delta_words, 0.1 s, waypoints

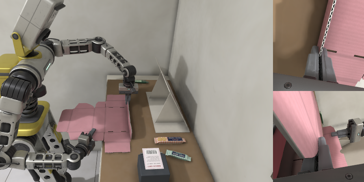R -185 795 861, 26 0 96, 0 -100 0, 3. L -12 746 1078, -2 100 -1, -100 -2 -9, 3. Base. Camera 808, 3 52 85, 100 -6 0

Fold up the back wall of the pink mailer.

R left 1 down 1 near 1 tipaway 0 close 3 L right 5 down 3 away 2 tipleft 7 close 2 B500500500
